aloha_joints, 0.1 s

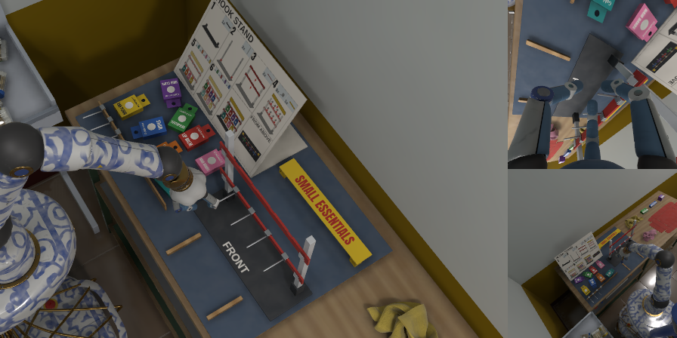R joints 31 19 16 117 -4 27 -13, 517 -125 172, 32 -3 -95, 95 0 32, 32, tips 0 -24 146, 20 12 146, -20 12 146. Torso joints 584. Base. Camera 158 -778 1674, 30 38 -87, 84 -54 5
[0.544, 0.330, 0.283, 2.035, -0.070, 0.470, -0.227, 0.22, 0.000, -0.024, 0.146, 0.020, 0.012, 0.146, -0.020, 0.012, 0.146, 0.584, 0.000, 0.000, 0.000]

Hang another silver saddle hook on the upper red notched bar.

[0.347, 0.323, 0.234, 2.064, -0.148, 0.535, 0.000, 0.22, 0.000, -0.024, 0.146, 0.020, 0.012, 0.146, -0.020, 0.012, 0.146, 0.584, 0.000, 0.000, 0.000]
